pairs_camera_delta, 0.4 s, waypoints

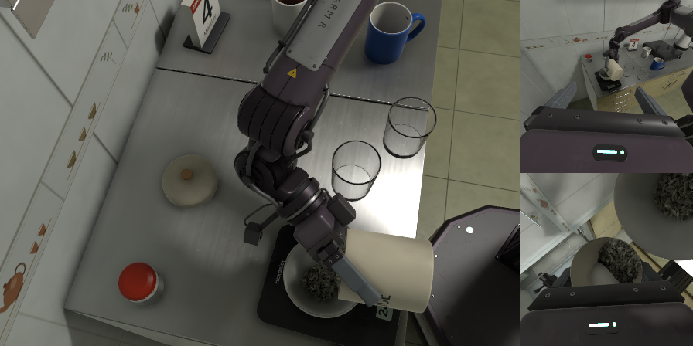R 147 140 658, 67 74 5, 18 -23 95, 96. L 396 255 296, -68 -32 66, 63 -72 30, 110. Camera 813, -7 -41 -91

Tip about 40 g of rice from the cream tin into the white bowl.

R: position x=-15 y=-2 z=-2 rotation rx=-1.6 ry=+7.5 rz=-3.1 grip=-10 | L: position x=-1 y=+1 z=+0 rotation rx=+0.0 ry=-0.1 rz=+0.0
